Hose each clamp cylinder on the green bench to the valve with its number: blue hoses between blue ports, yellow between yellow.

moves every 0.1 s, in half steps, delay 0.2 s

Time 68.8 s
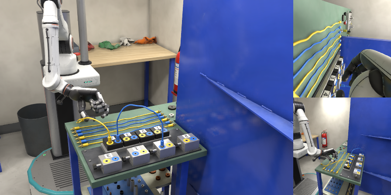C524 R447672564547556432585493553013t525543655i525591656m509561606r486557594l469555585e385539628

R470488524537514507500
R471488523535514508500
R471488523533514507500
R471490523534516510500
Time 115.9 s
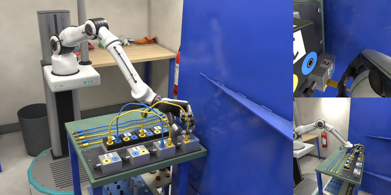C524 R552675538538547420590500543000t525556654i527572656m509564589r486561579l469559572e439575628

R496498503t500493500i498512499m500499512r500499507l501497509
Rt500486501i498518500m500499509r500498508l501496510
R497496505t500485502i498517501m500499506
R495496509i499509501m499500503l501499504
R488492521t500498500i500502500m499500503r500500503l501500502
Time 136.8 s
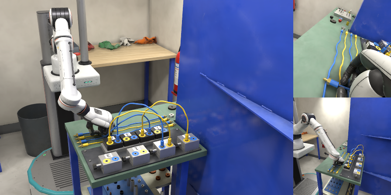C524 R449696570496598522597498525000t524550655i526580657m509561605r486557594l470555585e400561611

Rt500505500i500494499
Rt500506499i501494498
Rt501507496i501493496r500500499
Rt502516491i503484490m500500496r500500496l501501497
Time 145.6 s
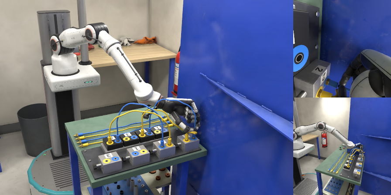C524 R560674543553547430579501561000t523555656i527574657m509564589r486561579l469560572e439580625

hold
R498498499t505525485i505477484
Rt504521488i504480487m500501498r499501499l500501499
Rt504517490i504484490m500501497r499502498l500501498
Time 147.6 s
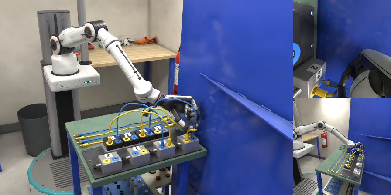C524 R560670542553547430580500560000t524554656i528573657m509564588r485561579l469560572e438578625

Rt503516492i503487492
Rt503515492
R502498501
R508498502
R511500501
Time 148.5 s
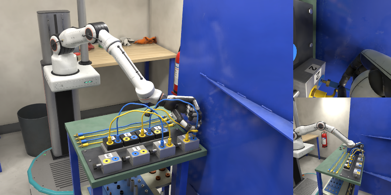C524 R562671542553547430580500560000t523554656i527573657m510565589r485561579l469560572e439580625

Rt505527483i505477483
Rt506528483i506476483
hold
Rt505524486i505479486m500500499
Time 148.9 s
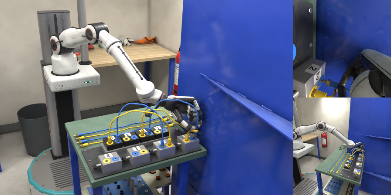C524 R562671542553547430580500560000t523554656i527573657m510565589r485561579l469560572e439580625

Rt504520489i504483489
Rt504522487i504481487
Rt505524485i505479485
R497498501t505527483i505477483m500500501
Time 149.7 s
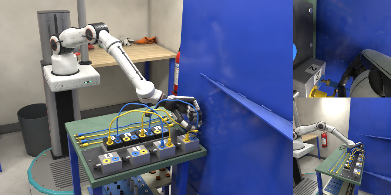C524 R562671542553547430580500561000t523554656i527573657m510564589r485561579l469560572e439580625

hold
R495506502t505527484i505477484
R491510504t506528483i506476483
R487512507
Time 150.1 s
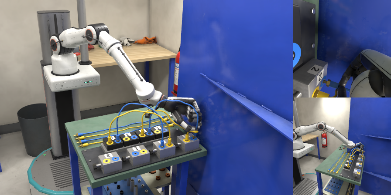C524 R562672542553547430580500560000t523554656i527573657m510564589r485561579l469560572e440581625

hold
hold
R492512502
R489520503
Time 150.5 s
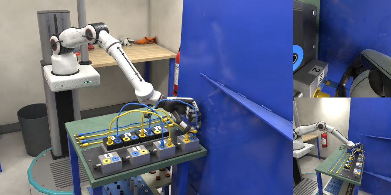C524 R561672543554547430580500561000t523555656i527573657m510564589r485561579l469560572e439580625

R486530504
R487536502
R487538502
R487542502
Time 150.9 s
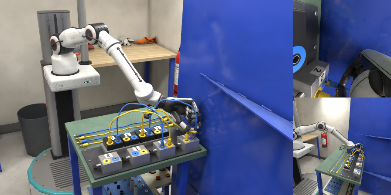C524 R561673543554546430579500561000t523555656i527573657m510564589r485561579l469560572e439581625

R487546502
hold
hold
R487546499
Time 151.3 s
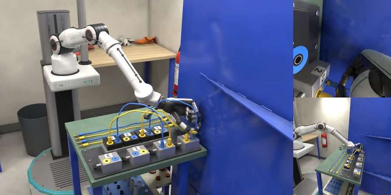C524 R561673543554546429579501561000t523555656i527574657m510565589r485561579l469560572e440582625

R485548498
R486548501
R488550505
R484550507
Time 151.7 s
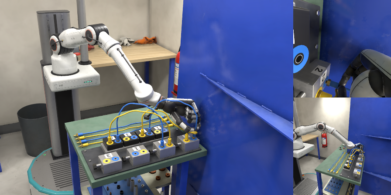C524 R561674543554546429579501561000t523555656i527574657m510565589r485561579l469560572e440582625

R481552505
R481552501i506475482
R480552498
R484548500
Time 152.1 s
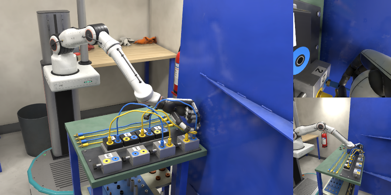C524 R561675543554546429579501561000t523555656i527574657m510565589r485561579l469560572e440582625

R487548502
hold
hold
R487526502
R487506502
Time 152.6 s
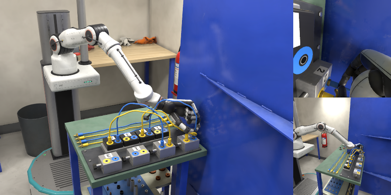C524 R561675543554546429579501561000t523555656i527574657m510565589r485561579l469560572e440582625

R487496502
R487494502
R490494501
hold
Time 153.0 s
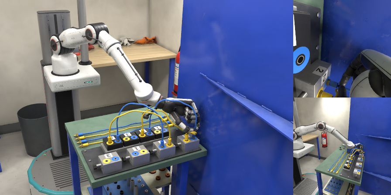C524 R560674543553547430579502561000t523555656i527574657m510565589r485561579l469560572e439580625

hold
hold
R490500501t505524484i505478484m500499501r500499501l501499501
R490502501t503510491i502493492m500497505r500500504l501498505
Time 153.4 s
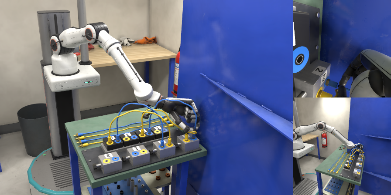C524 R560674543553547430579501561000t523555656i527574657m510565589r485561579l469560572e439580625

Rt502494498i499510498m499499509r500499508l501497509
R492502502t502487500i498516500m499499509r500497508l501498507
R491502504t503485501i498516501r500498505
R486504508t504485501m500500503r500500503l500500502
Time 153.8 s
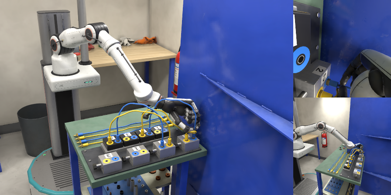C524 R560674543553547430579501561000t522556654i526577655m509562594r486561584l469557576e439580625

R481498521t506486501i498509501m500500503r500500503l500500502
R474488534t508486502i499508501m500500503r500500503l500500502
R470470545t508487504i499508501m500500503r500500503l501500502
R469450551t506489504m500500503r500499502l501500502
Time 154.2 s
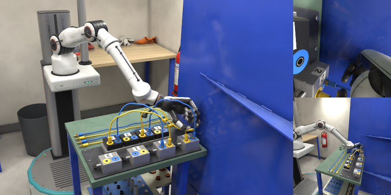C524 R558672545554547430579500561008t521546651i525589656m509562601r486559590l469556582e438577625

R472430553m500500503r500499502
R478426547t501499501i499501500l501499501
R488450530t499502500i499500500r500499501
R496480511t498504500i499499500
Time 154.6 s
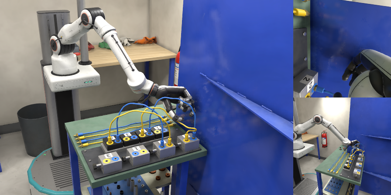C524 R552663554554547430579500561023t528534655i524595657m509562604r486558593l470556584e434563632

Rt498505500i500498500
Rt498506499i500498500
Rt498505499i500498500
Ri500498500
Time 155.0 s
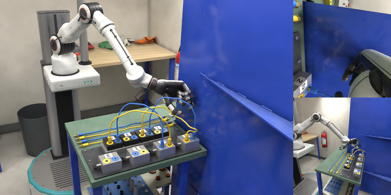C524 R551657558554547430579500561018t526538656i524593657m509562605r486557594l470555584e432557635

hold
hold
R495456502i500499500
R491416504
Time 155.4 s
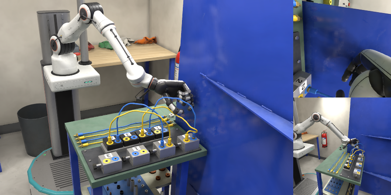C524 R551657558554547430579500561013t525542655i524591657m509562605r486557594l470555584e432557635

R486394508
R482404515
R477412528
R471428543503500499500
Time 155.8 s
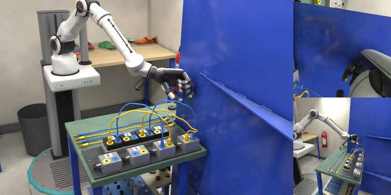C524 R550640559554547430580500561013t525543655i524591657m509562605r486557594l470555584e427549639

R468444557512506495500
R466462564520510493500
R470476557526514491500
R472484549531516490500
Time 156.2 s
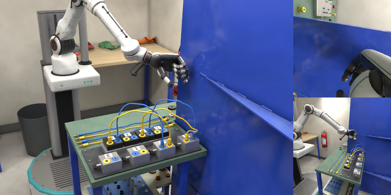C524 R544626569553549431581495558013t525543655i524591657m509562605r486557594l470555584e419538648

R475492544532518488500
R476500542531516490500
R477506540530516492500
R477510537530516492500
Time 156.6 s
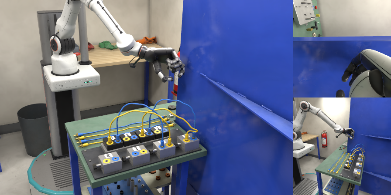C524 R538624580549560437586476545013t525543655i524591657m509562605r486557594l470555584e413532655

R478518536530518492500
R479524534532518493500
R481528530531518494500
R481530526529518493500
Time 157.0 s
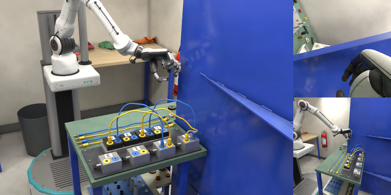C524 R534628588546570446589462526013t525543655i524591657m509562605r486557594l470555584e410529659

R482532524529518493500
R483534522531518494500
R484534521530520496500
R484536521528520495500
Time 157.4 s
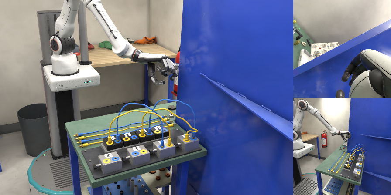C524 R530636595543579457589454504013t525543655i524591657m509562605r486557594l470555584e410529661

R485536519528520495500
R486538517528522495500
R486538517528522495500
R486540517527522497500
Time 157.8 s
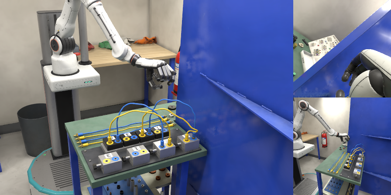C524 R527644599540586469586453479013t525543655i524591657m509562605r486557594l470555584e411529661

R485538514525522496500
R485538514526522494500
R486542517526524494500
R487542515525524496500
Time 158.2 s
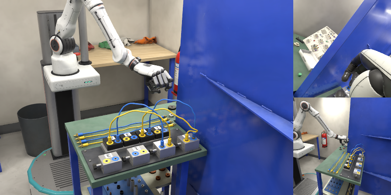C524 R524653603539590481578456456013t525543655i524591657m509562605r486557594l470555584e414531661

R488540514525524496500
R485542514525524496500
R485544514525524496500
R486542513524526495500
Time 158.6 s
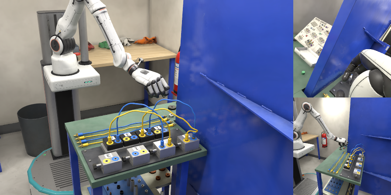C524 R522663607540591492567465434013t525543655i524591657m509562605r486557594l470555584e418533660

R486546513524526495500
R487548515523526497500
R486556517518522496500
R485560519513516498500
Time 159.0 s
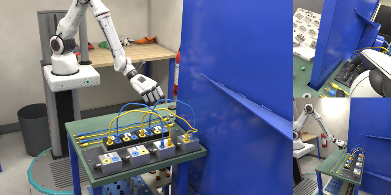C524 R519673611543590501551476417013t525543655i524591657m509562605r486557594l470555584e423536659

R488554516507510499500
R491540511
R494520506
R496506503
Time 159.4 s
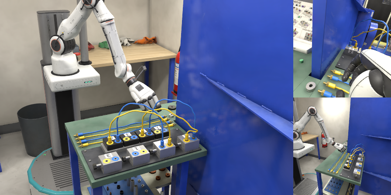C524 R517685614545589504541483411013t525543655i524591657m509562605r486557594l470555584e431541658

hold
hold
R507522504501498498500t500504500i501494500
R515544506501496498500
R512550507t500504500i501494500
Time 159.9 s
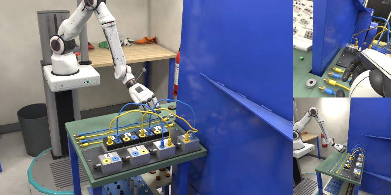C524 R517687615545589504541483411013t525543655i524591657m509562605r486557594l470555584e433543658

R509536505t500503500i501494500
R501524503i501494500
R499516502t499503500i500494500
R497506501t499503500i500494499
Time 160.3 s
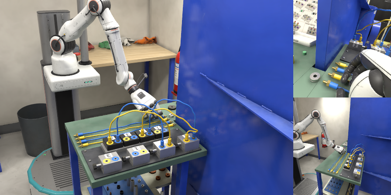C524 R520697616545589505543483411005t525547655i526584657m509562605r486557594l470555584e439551655

R496506503t499503501i500494500
R497506501t499503501
Rt499503501i501495499
Rt499499500i500498499
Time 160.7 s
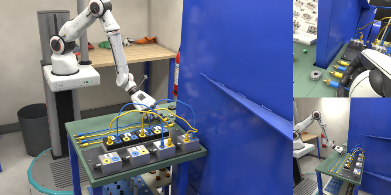C524 R520698616545589505543483411000t525551654i526577657m509562605r486557594l470555584e440552655

Rt500503499i501494497m500500499r500500498l500500499
Rt500504499m500500497r500501497l500501497
Rt500505499i501494497m500500496r500501496
R495498502498498499500i501494496m500500496r500501497l500501497
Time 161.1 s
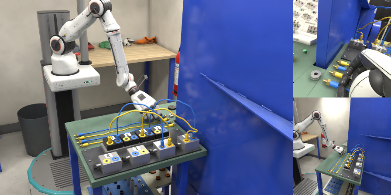C524 R520698616545589505543483411000t525553654i526574657m509562605r486557593l470555584e441552655

R492464507496484495500t500506498i502493496r500500497
R487424511491472492500t500507497i502492495m500500498l501500498
R479410518488466493500m500500498r500500498
R471418527487464495500t500508497i501491495
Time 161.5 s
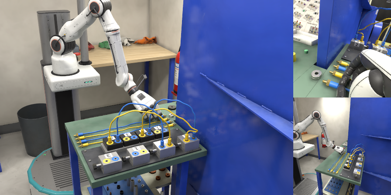C524 R520696617546589506547482414000t525553654i527574657m509562600r486558589l469557581e439550654

R464428530486462497500i501490494l500500499
R459430532488462498500t500509496m500500499r500501499
R456430533489464496500t500510495i502489493
R455428532487464495500i502488493m500500499r500501499l500501499
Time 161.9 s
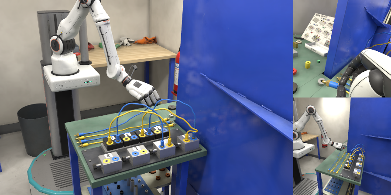C524 R515679622547588508566471431000t525554654i527574657m509562598r486558588l470556579e425538656

R456428528485464494500t501511495m500500499
R459426523483464493500i503487492r499500499
R461424520482466495500t501513494m500500499r499500499l501500499
R463420516482468495500i503486491m500500499
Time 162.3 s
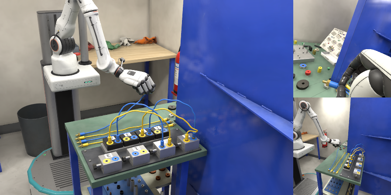C524 R507666628547588510579463451000t525554654i527573657m509562597r486559587l469557578e410529660

R467420514481468494500t501514494m500500498r500501499
R469418510476470493500t501514493i503485490r500501499
R468416507474472492500t501515493i503484490l500500499
R470414504473474494500t501515492i503484489r500500499
